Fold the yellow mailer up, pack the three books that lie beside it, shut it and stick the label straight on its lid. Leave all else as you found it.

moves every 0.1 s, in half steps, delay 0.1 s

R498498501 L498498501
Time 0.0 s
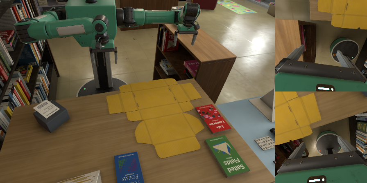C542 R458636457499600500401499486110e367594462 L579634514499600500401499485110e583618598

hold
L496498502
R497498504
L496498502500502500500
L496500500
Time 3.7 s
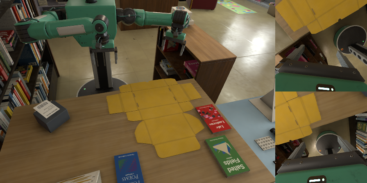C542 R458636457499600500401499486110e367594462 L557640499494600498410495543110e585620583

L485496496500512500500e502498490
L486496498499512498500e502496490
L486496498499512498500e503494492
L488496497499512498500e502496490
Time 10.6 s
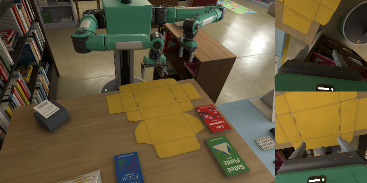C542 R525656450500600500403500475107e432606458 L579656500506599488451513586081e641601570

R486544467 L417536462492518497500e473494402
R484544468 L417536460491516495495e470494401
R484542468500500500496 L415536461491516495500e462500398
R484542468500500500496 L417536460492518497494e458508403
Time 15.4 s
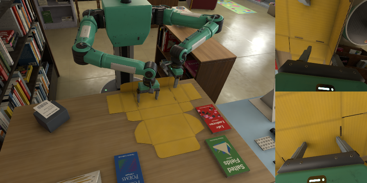C542 R520686436500600500403500475100e430621458 L561677465500600497474503597064e625605530

L548532499503496501500
L536520469502486499500
L522508449502476499500
L504500443500470500500
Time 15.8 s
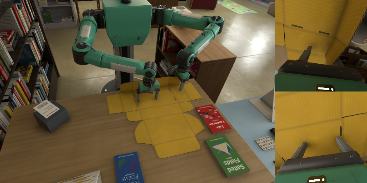C542 R520686436500600500403500475100e430621458 L570682463500600500467500595064e628608535

L489498445500468500500e472494460
L476500454500466500500
L465500464499466498500
L454500482499466498500
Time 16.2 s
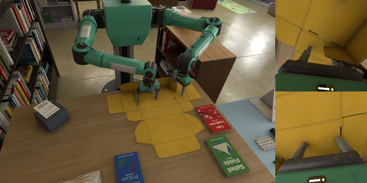C542 R520686436500600500403500475100e430621458 L567682453500600500445499584064e623608527

L445500497500466500500
L445500515500466500500
L449500529500466500500
L461500539500466500500
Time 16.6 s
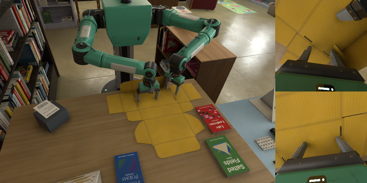C542 R520686436500600500403500475100e430621458 L556682454500600500426500567064e618608522

L472502543501468502500e505496506
L485502529501480502500e505496506
L497500508501490502500e501496502
L525500479501484502500
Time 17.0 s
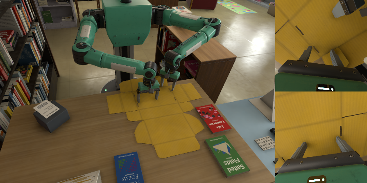C542 R520686436500600500403500475100e430621458 L552682461500600500414500551064e619607523

L556502460500472500500
L577502472502466499500
L580500490500464500500
L561494484499464503500
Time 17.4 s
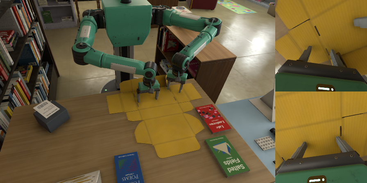C542 R520686436500600500403500475100e430621458 L564682455500600500406500533064e621608525

L541488465500464504500
L530484452502466504500e489490487
L526484448499466503500
L523490438499466503500
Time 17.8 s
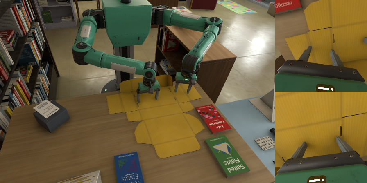C542 R520686436500600500403500475100e430621458 L573679448497600500400497507064e622608527

L523498427501464506500
L520500417501464506500
L518502422500468504500
L512504450499480503500
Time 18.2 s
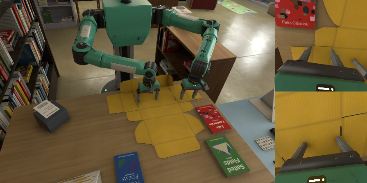C542 R520686436500600500403500475100e430621458 L578678430493600499403493478064e614610517

hold
hold
hold
hold
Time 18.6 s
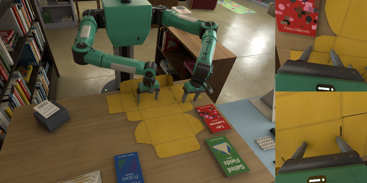C542 R520686436500600500403500475100e430621458 L579678428492600498404492474064e613611516

hold
L499502498
L500504496
hold
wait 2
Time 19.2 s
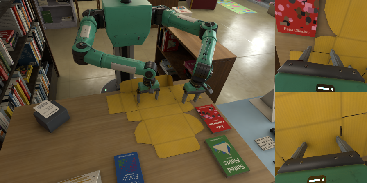C542 R520686436500600500403500475100e430621458 L579679428492600498404492475064e613611516

L500522496e495508494
L500542491500502500500e490518489
L501542493e490516489
L497530495
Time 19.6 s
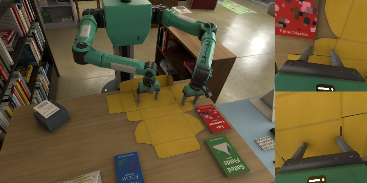C542 R520686436500600499403500475100e430620458 L579685427492600498403492475064e612612515

L486514494
L476514492
L476510492
L480506494
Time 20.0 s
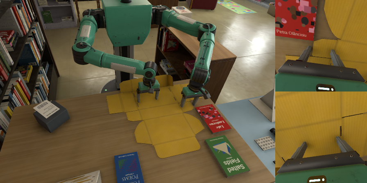C542 R520686436500600499403500475100e430621458 L578685426494600498403494475066e610613514

L487502495499500503500
L489496496500500500500
L487488495502502495500
L485480496501502493500
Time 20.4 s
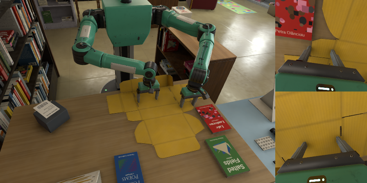C542 R520686436500600500403500475100e430621458 L577685426497600499403497475065e609613513

L482474495
L480472494498502505500
L477470493497502517500
L474468492493500528500
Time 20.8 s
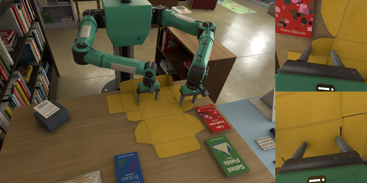C542 R520686436500600500403500475100e430621458 L576679426499600500403499475066e608610512

L472470492490500534500
L472472492491502536500e522512523
L477486493494502525500
L482500495497502512500
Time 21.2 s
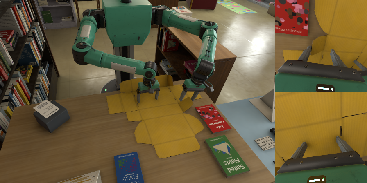C542 R520686436500600499403500475100e430621458 L573672425477597494406477476066e613610516

hold
hold
L507510501495500518500
L528512507491500531500
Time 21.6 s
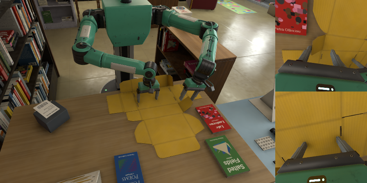C542 R520686436500600499403500475100e430621458 L573672425476597494406475476065e613611517

L540532510490500538500
L536544509491500536500
L515542504495500522500
L495526498497500508500
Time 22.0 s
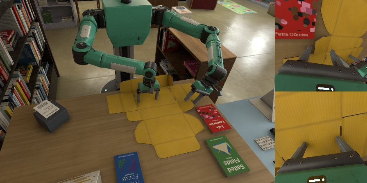C542 R520686436500600500403500475100e430621458 L580679427453587488416451478064e620621524

L477510493
L472502492
L469492491e489492487
L476476492500500500496e493484490
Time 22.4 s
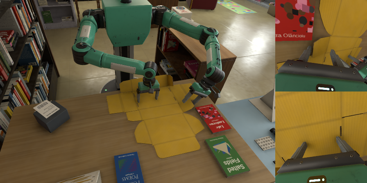C542 R520686436500600500403500475100e430621458 L575680426452587488416450478065e619623524

L476458492e493478490
L467454491503500496489e487474482
L454466487506502488500e474470468
L446486484507502481492
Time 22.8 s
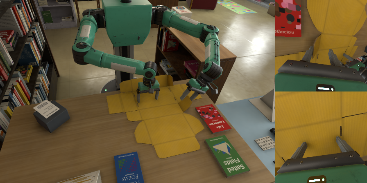C542 R520686436500600499403500475100e430621458 L568672424455589489414454478052e616617520

L443502483509502478500
L443514483514502478496
L448530485515502480500
L454542487516504483500
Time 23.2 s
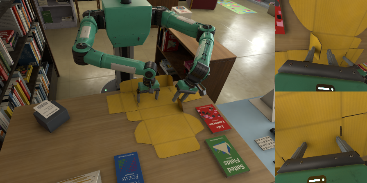C542 R520686436500600500403500475100e430622458 L558673421468595496408468476040e608614512

L464552491516504488500
L474554492514504493500e442520463
L487536495509502496500
L496510497504500498510
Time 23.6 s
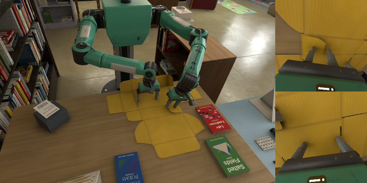C542 R520686436500600500403500475100e430621458 L551682420476597508405479476041e595616503

L502482499505500497500
L512456503510502493500
L545458511510502484500
L570480515512500479490
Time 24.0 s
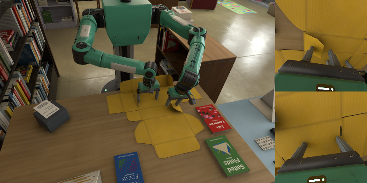C542 R520686436500600500403500475100e430620458 L553677420482597513404485476051e592614501

L576510501511500481500
L566526486509500487500
L540522485505500491500
hold
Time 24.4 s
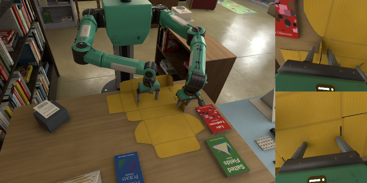C542 R520686436500600500403500475100e430620458 L568679419494598520403499475041e589613499

hold
L500500500500500500460
hold
hold
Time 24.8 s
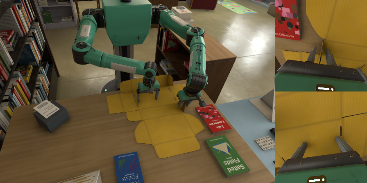C542 R520686436500600500403500475100e430620458 L569679419494598520403500475021e589613499

hold
L504500500499500498500
Re498522501 L505498502488500494500e527482516
L503492507476500492500
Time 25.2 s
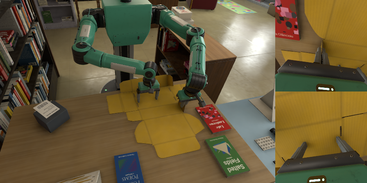C542 R520686436500600500403500475100e430620458 L568679419494598519403499475002e589613499

L504490509469500491500
L503490510469500491500
L503492512471500490500
L502492513471500490500
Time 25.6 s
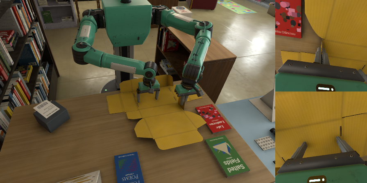C542 R520686436500600499403500475100e430620458 L567676421500600495403499475002e602607507

L502492513471500490500e541476538
L502494513472500492500e533476533
L503498510483500493500e521490521
Le504498505
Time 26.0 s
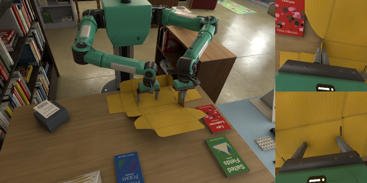C542 R520686436500600500403500475100e430620458 L567674423505596473403499476002e611602515

hold
hold
L502502508499500498504
R496542502 L500500518
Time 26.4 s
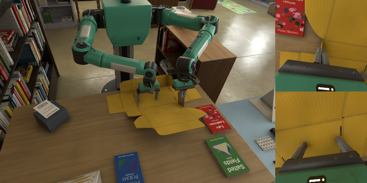C542 R520686436500600500403500475100e430620458 L567674423506596473403499476002e612602516

L496500533
R496542500 L490500545
R495542498500502500500 L484506550506500499504
L483514553509502500500
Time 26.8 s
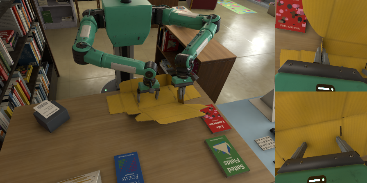C542 R520686436500600500404500473100e430620458 L566673429507595470403499474003e615601519

L485524552
L486532549e510502511
L488542544
L490548538
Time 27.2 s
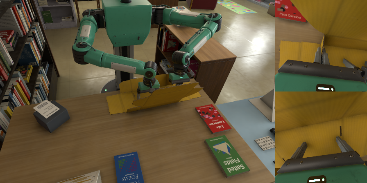C542 R520686436500600499404500473100e430621458 L564675438506595470403499475003e619600523

L492556530
L494562520
L497560512
L499562507
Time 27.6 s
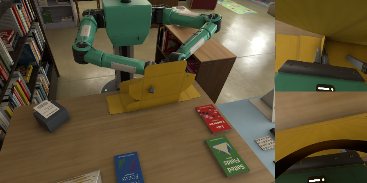C542 R520686436500600499404500473100e431621458 L562681444508595470403500475002e620602524

L502554499
L501550497
L501542497
hold
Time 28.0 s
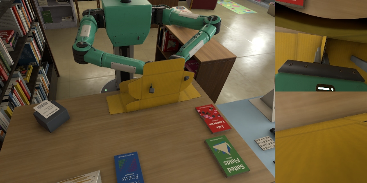C542 R520686436500600499404500473100e431621458 L562685444507596472403500475003e620605524

hold
R477508493503504496486 L503544496503500501490
R457480485502504490467 L503546496
R439472474500506478500
R431480471500504467475
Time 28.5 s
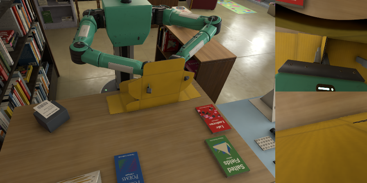C542 R515684435502600500403502475074e425620457 L562685444507596472403500475003e620605524

R424494468500504462500
R424496468500504462481
R427496468501504464500
R427494468501502464482
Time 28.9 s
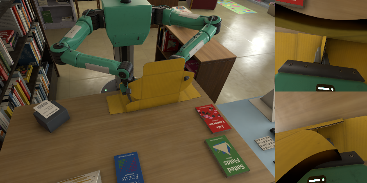C542 R500681429528596498406527477030e397624461 L562685444507596472403500475003e620605524

R427494468500502462500
R432496464500502462495
R464502444508500465500
R502508426516496468495
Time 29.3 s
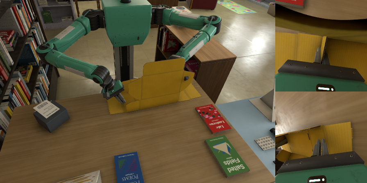C542 R484679423553585497417551478004e375631471 L562685444507596472403500475003e620605524

R531512430516492474500 L503548496
R542512444513494481500
R558508477507496488500
R563508507501500497500e536504487
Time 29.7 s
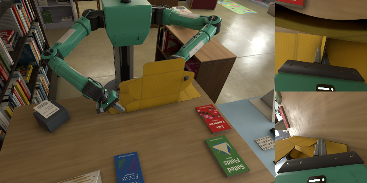C542 R487681409569572508430569482000e383639469 L562685444507596472403500475003e620605524

R538504533488510508500e490480498
R503502547477516513500
R489500547474518515500
R499500540476516518500
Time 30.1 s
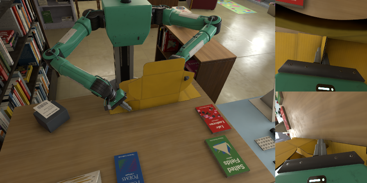C542 R494681416566575495426564480000e380635469 L562685444507596472403500475003e620605524

R510500535475514523500
R514502533475512526500
R517502532476508525500
R521500530477506526500
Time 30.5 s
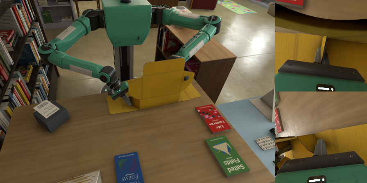C542 R496681424551582474414546478000e382628467 L562685444507596472403500475003e620605524

R527500525482506531500
R535502518482504533500
R542502513485502534500
R549502510488500535500
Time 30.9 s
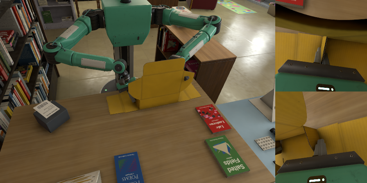C542 R501680428531586460406522476000e396623461 L562685444507596472403500475003e620605524

R559504498491500531500
R562504486494500525500
R557502470496500515500
R547502460
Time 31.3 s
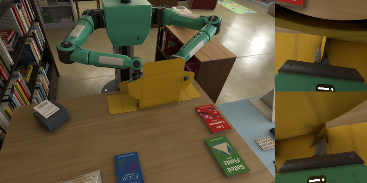C542 R512681428514588455403503475000e413620458 L562685444507596472403500475003e620605524

R528502471
R503502492503500501500
R463502520512500503500
R427504542522500505500
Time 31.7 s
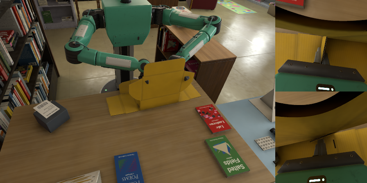C542 R517680424511589456403499476000e418620457 L562685444507596472403500474003e620605524

R404504535529504504500
R399502520531510500500
R403498520529518495500
R408496531527524491500
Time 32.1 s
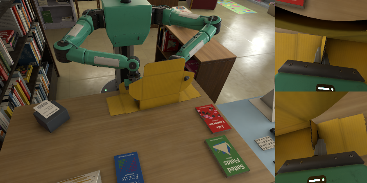C542 R500680430508595471402502479000e404619459 L562685444507596472403500474003e620605524

R414496537524528491500
R419496539524530491500
R440496551522530491500
R462500565520532495500
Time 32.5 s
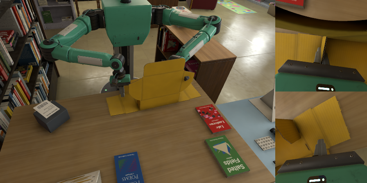C542 R481679438511598487401512500000e385621465 L562685444508596472403500474003e620605524

R474500570518534496500
R477500571518534496500
R474500570518534496500
R480500569519534498500e468502517
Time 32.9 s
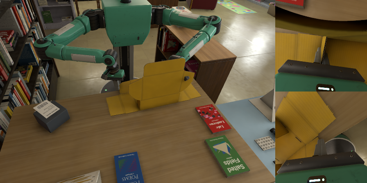C542 R474679453514599496405515526000e375622470 L562685444507596472403500474003e620605524

R500500560516534497500e484500508
R525500543515534495500
R549500523513534496500
R560500504511536495516
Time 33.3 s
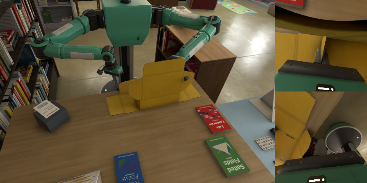C542 R473678466518598504415513551000e372623472 L562685444507596472403500475003e620605524

R542502477509536496500
R516504455510536497530
R505504451512536497500
R511516455512536497529
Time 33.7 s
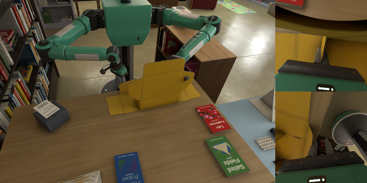C542 R482677463522597505432512573037e378625469 L562685444507596472403500475003e619605524

R513520463513538498500
R523522478515538499535
R537516493514538502500
R554502510512536503506
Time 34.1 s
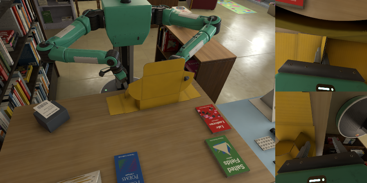C542 R485678456527596506455507589087e379627468 L562685444507596472403500475003e620605524

R568498521508526503500e559496476
R578500520505518502460
R584500504503508501460
R577500490502502499469
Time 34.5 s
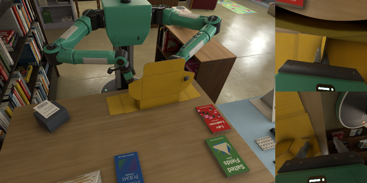C542 R501678460526596507475500597061e397627462 L562685444507596472403500475003e620605524

R548500488
R517502494
R503502496500500500497
R501502497500500500490
